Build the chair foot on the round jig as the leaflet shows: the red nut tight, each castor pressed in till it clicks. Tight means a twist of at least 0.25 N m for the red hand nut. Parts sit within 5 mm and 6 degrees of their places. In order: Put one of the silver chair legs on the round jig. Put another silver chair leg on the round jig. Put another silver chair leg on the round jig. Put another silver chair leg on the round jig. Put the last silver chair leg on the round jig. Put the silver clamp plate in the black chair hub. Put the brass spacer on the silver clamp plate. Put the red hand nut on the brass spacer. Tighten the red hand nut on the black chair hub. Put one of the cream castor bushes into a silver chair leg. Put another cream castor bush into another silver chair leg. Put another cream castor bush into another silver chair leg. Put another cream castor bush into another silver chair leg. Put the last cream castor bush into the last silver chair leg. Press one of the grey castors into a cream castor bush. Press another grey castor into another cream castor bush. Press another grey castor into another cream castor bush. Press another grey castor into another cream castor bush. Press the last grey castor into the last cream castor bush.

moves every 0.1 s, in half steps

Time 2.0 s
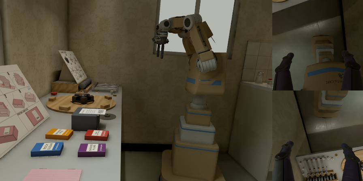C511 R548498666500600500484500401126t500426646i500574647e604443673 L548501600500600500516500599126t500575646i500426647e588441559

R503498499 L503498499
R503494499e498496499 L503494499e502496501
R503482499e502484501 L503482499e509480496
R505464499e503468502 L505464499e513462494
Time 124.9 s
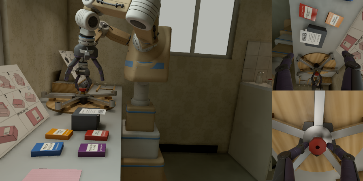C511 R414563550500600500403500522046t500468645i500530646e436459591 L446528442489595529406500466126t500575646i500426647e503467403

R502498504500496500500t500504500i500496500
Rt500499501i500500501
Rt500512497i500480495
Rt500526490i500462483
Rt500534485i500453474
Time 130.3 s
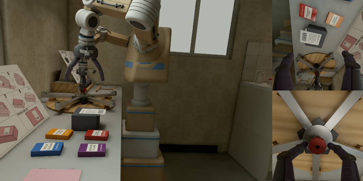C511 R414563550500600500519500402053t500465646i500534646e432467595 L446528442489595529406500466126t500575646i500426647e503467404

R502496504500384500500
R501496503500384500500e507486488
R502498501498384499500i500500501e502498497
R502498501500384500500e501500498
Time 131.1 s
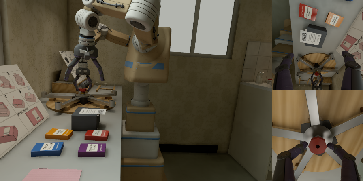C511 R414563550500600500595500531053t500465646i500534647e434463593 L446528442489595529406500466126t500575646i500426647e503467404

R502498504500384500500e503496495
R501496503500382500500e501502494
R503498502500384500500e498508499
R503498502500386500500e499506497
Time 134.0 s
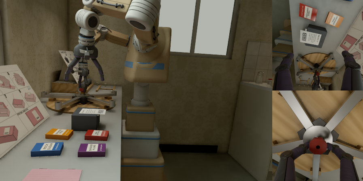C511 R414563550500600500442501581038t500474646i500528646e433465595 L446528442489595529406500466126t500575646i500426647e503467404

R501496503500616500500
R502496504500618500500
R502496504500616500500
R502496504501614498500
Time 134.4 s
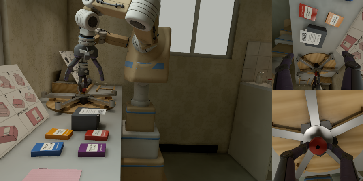C511 R413563550500600499522501598037t500474646i500528646e431471597 L446528442489595529406500466126t500575646i500426647e503467404

R502496504501618498500e500510496
R503496502500618500500e501500494
R503496502502618501500e501498494
R503498502500616500500e501504494
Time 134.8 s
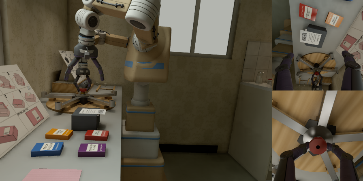C511 R413563550500600500588500548037t500474646i500528646e431472597 L446528442489595529406500466126t500575646i500426647e503467404

R503496502500618500500e500504496
R503496502500618500500e500502496
R503496502500618500500e501498494
R504496500500618500500e500502496
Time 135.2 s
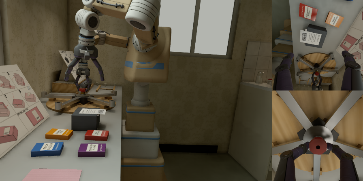C511 R413563550500600500594500465038t500474646i500528646e431473597 L446528442489595529406500466126t500575646i500426647e503467404

R504496500500616500500e500502496
R504496500498616499500e502496497
R503496499498618499500e503494495
R503496499500618500500e501500494
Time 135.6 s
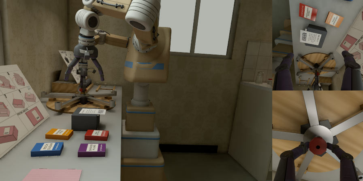C511 R414563550500600500535500406037t500474646i500528646e431472597 L446528442489595529406500466126t500575646i500426647e503468404

R503496499500616500500e500502496
R502496501498616499500e501504498
R502496501498616499500e499502497 Le496494502
R500496500500616500500e499500497
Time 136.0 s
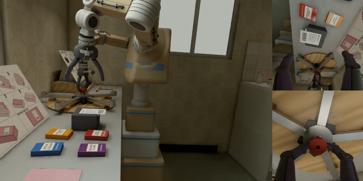C511 R414563550501600500452500412038t500474646i500528646e431473597 L446528442489595529406500466126t500575646i500426647e503467404

R500496500499608502500t500523491i500467486e499504497
R502496501499572502500t500508498i500488497
Rt500499500i500501500
R501496503500504500500t500497500i500503500
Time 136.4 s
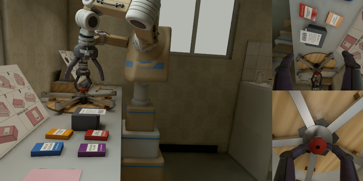C511 R414563550500600500415500447040t500472646i500528646e431473597 L446528442489595529406500466126t500575646i500426647e503467404

Rt500496500i500505500
Rt500494500i500507500
R503498502t500495500i500504500
Rt500497500
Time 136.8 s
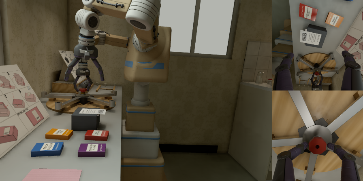C511 R413563550500600500415500447052t500466646i500534646e431473597 L446528442489595529406500466126t500575646i500426647e503467404

hold
hold
R502498501500454500500
R502498501500406500500e506476490
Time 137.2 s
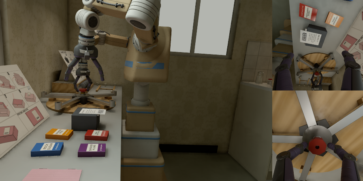C511 R414563550500600500429500430053t500465646i500534646e431473597 L446528442489595529406500466126t500575646i500426647e503467404

R502496504500384500500
R502496504500384500500
R502496504500382500500
R502498504498384499500e511472485
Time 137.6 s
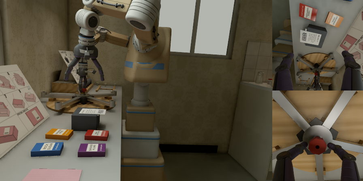C511 R414563550500600500506500400053t500465646i500534646e432467595 L446528442489595529406500466126t500575646i500426647e503467404

R502496501498386499500
R502496501500386500500e506488490
R501496503499384502500e500502496
R502498504500384500500
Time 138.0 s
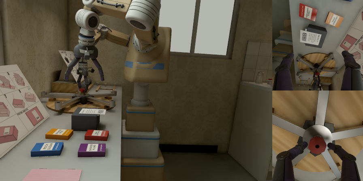C511 R414563550500600500578500438053t500465646i500534646e434464593 L446528442489595529406500466126t500575646i500426647e503467404

R502498504500382500500e502498497
R502498501500384500500e499506497
R503498502500384500500e497510501
R502498501499384502500
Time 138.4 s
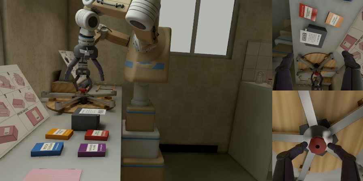C511 R414563550500600500598499518053t500465646i500534646e434464593 L446528442489595529406500466126t500575646i500426647e503467404

R501498503499386502500e502498497
R503496502500384500500e499506497
R503498502500384500500e498508499
R501498503500384500500e500504496
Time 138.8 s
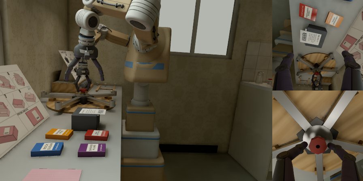C511 R414563550500600500553500585053t500465646i500534646e434464593 L446528442489595529406500466126t500575646i500426647e503467404

R501498503500384500500
R502496504500382500500e501498498
R503496502498382499500e497508501
R502498504498382499500e498506499
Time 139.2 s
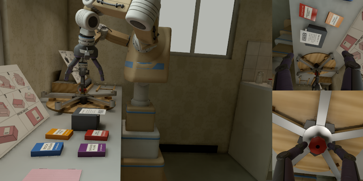C511 R414563550501600500471500596053t500465646i500534646e434464593 L446528442489595529406500466126t500575646i500426647e503467404

R502498501499382502500e502498497
R502498501499382502500e501500498
R503498502500382500500
R502498504500390500500t500506500i500494500
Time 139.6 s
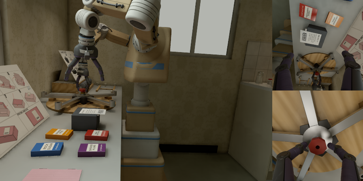C511 R414563550500600500409500541053t500465646i500534646e434463593 L446528442489595529406500466126t500575646i500426647e503467404

R502496504500432500500t500503500i500495500
R501496503t500515497i500479495
R502498501500496500500t500505500i500495500
Rt500502500
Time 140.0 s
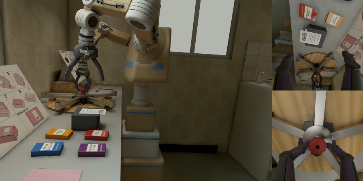C511 R414563550500600500402500522041t500471646i500528646e435461592 L446528442489595529406500466126t500575646i500426647e503467404

Rt500515496i500478493
Rt500528489i500460481
Rt500534484i500452473
Rt500533485i500453474
Rt500534484i500452473
hold
Rt500533485
hold
R501496503500508500500
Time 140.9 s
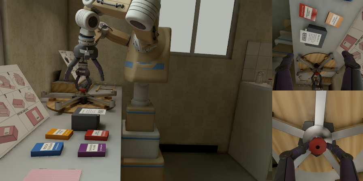C511 R414563550500600500402500522037t500473645i500527646e435461591 L446528442489595529406500466126t500575646i500426647e503467404

R501496503500546500500
R501498503500590500500
R502498504500612500500
R502498504499618502500
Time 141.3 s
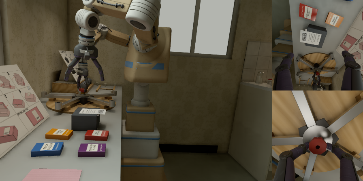C511 R414563550501600500428500569037t500473645i500527646e433464593 L446528442489595529406500466126t500575646i500426647e503467404

R502498504499614502500
R503498502500614500500
R503498502500616500500
R503498502500614500500
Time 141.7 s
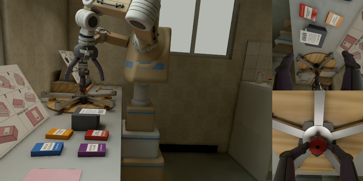C511 R414563550500600500503500600037t500473645i500527646e431470596 L446528442489595529406500466126t500575646i500426647e503467404

R503498502500616500500
R503498502500616500500e499512497
R503498502500616500500e499504497
R503496502500616500500e500500496
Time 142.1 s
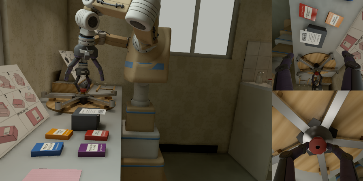C511 R414563550500600500577500564037t500473645i500527646e431473597 L446528442489595529406500466126t500575646i500426647e503467404

R503498502500616500500e500502496
R502498501500618500500e500500496
R503496502500618500500e502502497
R502496501500616500500e500502496
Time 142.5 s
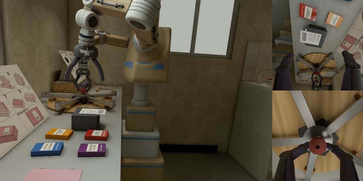C511 R414564550500600500599500484037t500473645i500527646e431473597 L446528442489595529406500466126t500575646i500426647e503467404

R502496501500614500500e501498494
R502498501500616500500e501498494
R502496501500618500500e499502497
R502496501500616500500e499502497
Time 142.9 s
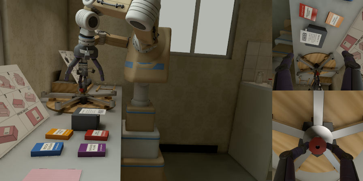C511 R414564550500600500554500416037t500473645i500527646e431473597 L447528442489595529406500466126t500575646i500426647e503467404

R502498501500618500500e499502497
R502498501500618500500e501496498
R502496501500616500500e501496498
R502496501500616500500e499504497
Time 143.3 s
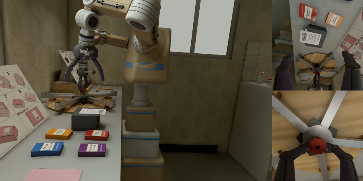C511 R414564550500600500474500404037t500473645i500527646e431472597 L447528442489595529406500466126t500575646i500426647e503468404

R502498501500618500500e500500496
R502498501500612500500
R502496501500572500500
hold
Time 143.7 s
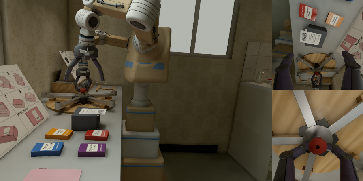C511 R414564550501600500417501444037t500473645i500527646e431474597 L446528442489595529406500466126t500575646i500426647e503467404

hold
hold
Rt500518494i500473490
Rt500499500i500499500
Rt500498500i500502500
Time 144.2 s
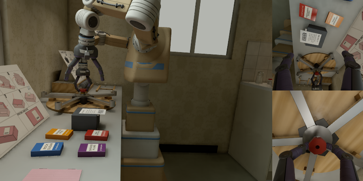C511 R414564550501600500416500445039t500471645i500527646e431474597 L446528442489595529406500466126t500575646i500426647e503467404

Rt500497500i500504500
Rt500494500i500507500
R502498504t500493500i500507500
Rt500495501
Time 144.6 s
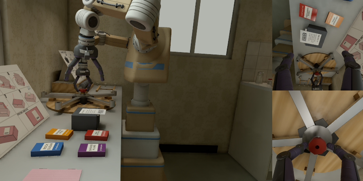C511 R414563550501600500416500446052t500465645i500533646e431474597 L446528442489595529406500466126t500575646i500426647e503467404

Rt500498501i500502501
hold
Rt500501500
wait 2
R503470511502502501500t500505500i500495500e502472504
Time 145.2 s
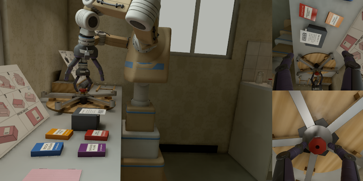C511 R414563550501600500415501447055t500464646i500535647e431474597 L446528442489595529406500466126t500575646i500426647e503467404

R504444525e504448516
R505446563502506501500t500505500i500495500e499450555
R508466602504508500500t500505500i500494500e498458584
R509478625504510500500t500502500i500498500e503462596
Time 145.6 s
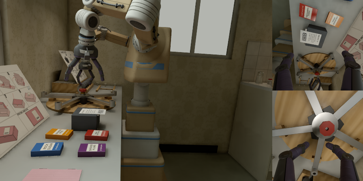C511 R414554565499600502413500450042t500470646i500529647e431464609 L446528442489595529406500466126t500575646i500426647e503467404

R510484628505510499500t500510498i500486497e509470597
R509488630505510499500t500502499i500498499
R510492628507510500500t500510497i500485496
R510494628507510500500t500498501i500504501
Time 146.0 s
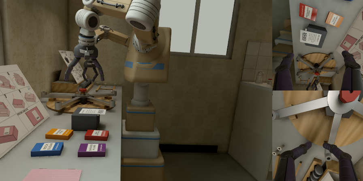C511 R416552592499600506410502457025t500478644i500519645e433459631 L446528442489595529406500466126t500575646i500426647e503467404

R509494630506510501500
R509496630506510501500e539498589
R508498627507510500500e542498579
R509498625507510500500e545506574
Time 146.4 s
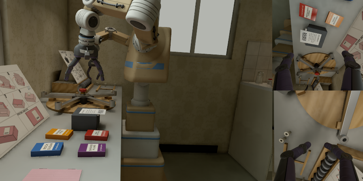C511 R417551619500600510407503464035t500474646i500526646e442459651 L446528442489595529406500466126t500575646i500426647e503467404

R510500628506510501500e553510577
R510502628506510501500e556512571
R510502628506510501500e555516564
R509502630508510502500e555518557
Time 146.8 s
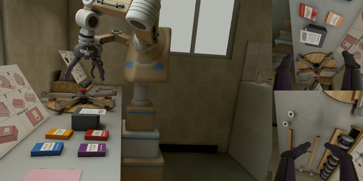C511 R419552645500599513404503471036t500474646i500526646e454462667 L446528442489595529406500466126t500575646i500426647e503467404

R510504628508510502500e553520549
R508506627508510502500e551524543
R507506624507510504500e546520533
R507506624507510504500e540524527
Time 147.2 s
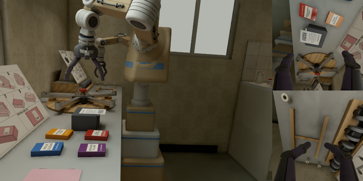C511 R420554672499599516403503478036t500474646i500526646e466467677 L446528443489595529406500466126t500575646i500426647e503467404

R507508629508510502500
R508512627508510502500
R507514624510510503500
R507516624509510505500
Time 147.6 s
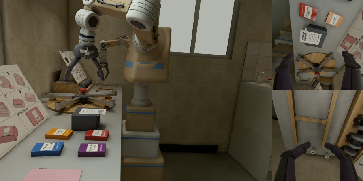C511 R422557699499598520401502485036t500474646i500526646e472472681 L446528443489595529406500466126t500575646i500426647e503467404

R506520626509510505500e496528502
R507528617507508504500e478532494
R504536609508508502500e460536486
R502538582507506504500e462540483
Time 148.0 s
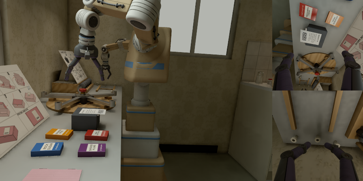C511 R424565723499597523400501491036t500474646i500526646e468478680 L446528443489595529406500466126t500575646i500426647e503467404

R501538551507504504500
R499524522
hold
R498498499
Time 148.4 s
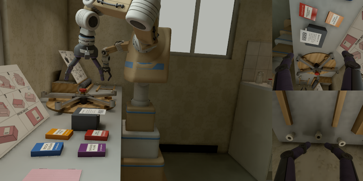C511 R424569727498597525400500493036t500474646i500526646e465483678 L446528443489595529406500466126t500575646i500426647e503467404

hold
hold
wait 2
R502496497
R501496494
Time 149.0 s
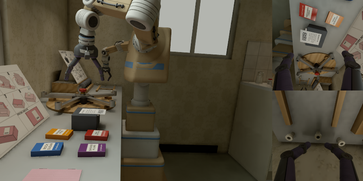C511 R423569727498597526400500493036t500474646i500526646e465483678 L446528443489595529406500466126t500575646i500426647e503467404

hold
hold
hold
R503518499
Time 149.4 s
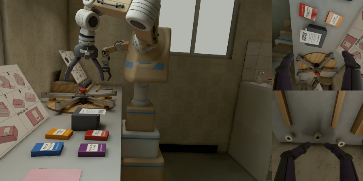C511 R423569727498597526400500493036t500474646i500526646e465483678 L446528443489595529406500466126t500575646i500426647e503467404

R503540499
R503546499
R501538498
R501520498
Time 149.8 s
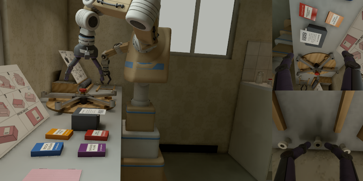C511 R423579727499597526400500493036t500474646i500526646e463488677 L446528443489595529406500466126t500575646i500426647e503467404

hold
hold
R503496499t500506500i500495500
Rt500512500i500488500
Rt500506500i500494500
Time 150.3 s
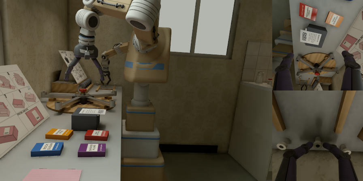C511 R423579727498597526400500493021t500482646i500520647e462489676 L446528443489595529406500466126t500575646i500426647e503467404

Rt500504499i500494499
Rt500506497i500490496
Rt500509496i500487495
Rt500508497
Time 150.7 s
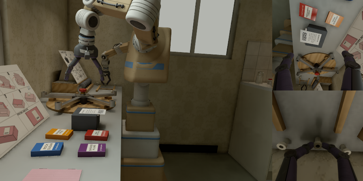C511 R423579727498597526400500493018t500483645i500517646e462489676 L446528443489595529406500466126t500575646i500426647e503467404

hold
hold
R501464491500494500500
R498432480500488500500
R491416451500478500500
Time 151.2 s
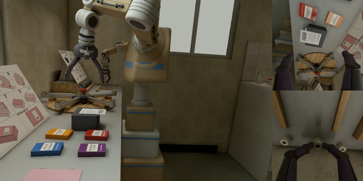C511 R422572725497597526401500488018t500483645i500517646e466484679 L446528443489595529406500466126t500575646i500426647e503467404

R483418421500468500500
R474430400500460500500
R471442386498456499500
R470456379498454499500
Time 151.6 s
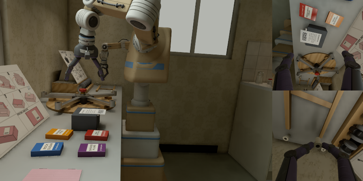C511 R417558706489596524407499462018t500483645i500517646e475478683 L447528443489595529406500466126t500575646i500426647e503467404

R470464376498454499500e488480493
R470474379498456499500
R470478376498454499500
R469484374498454499500
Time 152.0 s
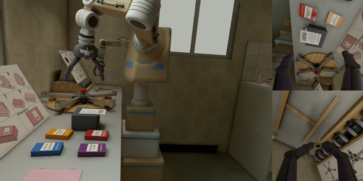C511 R410552681482596520424500434018t500483645i500517646e471475681 L446528443489595529406500466126t500575646i500426647e503467404

R467486373498454499500e450472471
R469492374497454498500e443468463
R470494376497454498500e440472456
R470498376498454499500
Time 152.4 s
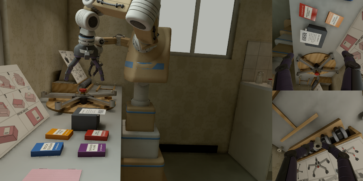C511 R403551655478597513450500413018t500483645i500517646e460469674 L446528443489595529406500466126t500575646i500426647e503467404

R467502373497454501500
R467506377497454501500
R467510377498454499500
R470518384498456499500
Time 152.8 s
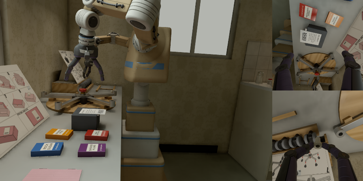C511 R395552628475597504482500402018t500483645i500517646e447468661 L446528442489595529406500466126t500575646i500426647e503467404

R473526395497460501500
R478534418497466501500
R487536446497476501500
R495522476
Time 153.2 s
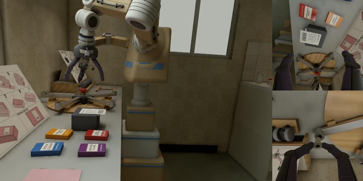C511 R390559609476597497506499400018t500483645i500517646e438471650 L446528442489595529406500466126t500575646i500426647e503467404

hold
hold
hold
hold
hold
